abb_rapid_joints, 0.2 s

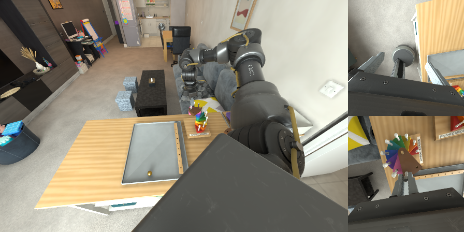R joints 121 60 -139 91 -76 10 -117, 455 -573 270, -10 -13 -99, -80 60 0, 11. L joints 138 40 -125 120 -71 29 -170, 450 299 429, 0 0 -100, 44 -90 0, 110. Torso joints 917. Base. Head -45 45. Camera 108 -58 755, 50 -50 -71, -71 -71 0
T_ROB_R: MoveAbsJ [120.5,59.5,-139.2,90.8,-76.2,10.2,-117.5], vmax, fine, tool0;
T_ROB_R: g_MoveTo 11.5;
T_ROB_L: MoveAbsJ [137.5,39.7,-125.2,119.8,-70.7,29.4,-169.7], vmax, fine, tool0;
T_ROB_L: g_MoveTo 110.0;
Set_torso [916.6];
Set_base [0.0,0.0,0.0];
Set_head [-45.0,44.9];

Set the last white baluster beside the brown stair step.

T_ROB_R: MoveAbsJ [119.7,59.6,-139.1,91.0,-75.5,9.8,-117.2], vmax, fine, tool0;
T_ROB_R: g_MoveTo 0.0;
